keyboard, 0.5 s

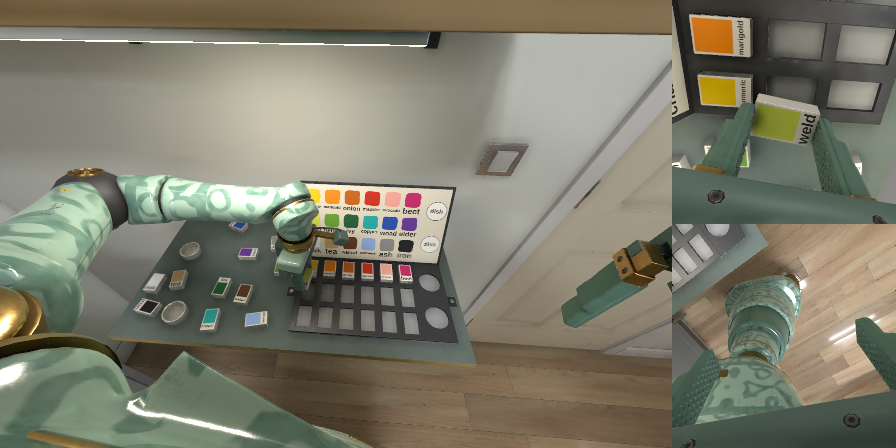R 274 220 78, 0 100 0, 91 0 -41, 110. L -75 497 317, 0 100 0, -23 0 -97, 47. Base. Head 24 46. Camera 566, 0 72 69, 100 0 0

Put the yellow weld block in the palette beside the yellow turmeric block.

L> d7 f27 s4 q6 x10
